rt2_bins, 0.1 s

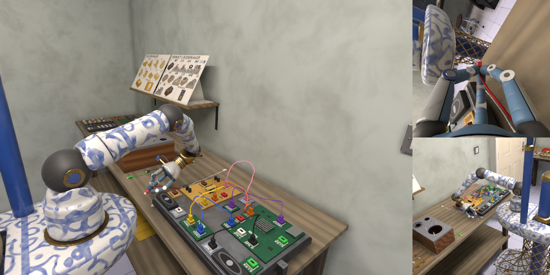R 364 196 45, -86 -3 -51, 52 -3 -86, 1, tips 0 -11 146, 7 2 146, -7 4 146. Base. Camera 17 -637 588, 57 75 -33, 80 -60 2

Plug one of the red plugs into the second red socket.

0 128 128 128 128 128 128 255 128 127 130 130 132 130 128 128 128 128 128 128
